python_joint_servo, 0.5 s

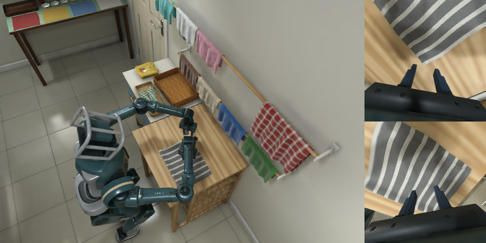R joints 89 30 -88 91 88 -93 19, 495 -123 89, 1 -4 -100, 66 -75 4, 44. L joints 91 7 -92 51 93 -86 -96, 596 47 83, 3 -4 -100, -65 76 -5, 43. Torso joints 297. Base. Camera 70 -724 1510, 31 50 -81, 88 -48 3
right.servo_j([1.561, 0.522, -1.542, 1.584, 1.531, -1.625, 0.336])
right.gripper.move(0.044)
left.servo_j([1.588, 0.128, -1.612, 0.893, 1.616, -1.502, -1.670])
left.gripper.move(0.043)
torso.move(0.297)
base.move(0.000, 0.000, 0.000)

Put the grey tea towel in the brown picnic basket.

right.servo_j([1.555, 0.359, -1.528, 1.707, 1.557, -1.662, 0.911])
right.gripper.move(0.048)
left.servo_j([1.577, 0.146, -1.597, 0.928, 1.615, -1.509, -1.934])
left.gripper.move(0.046)
torso.move(0.295)
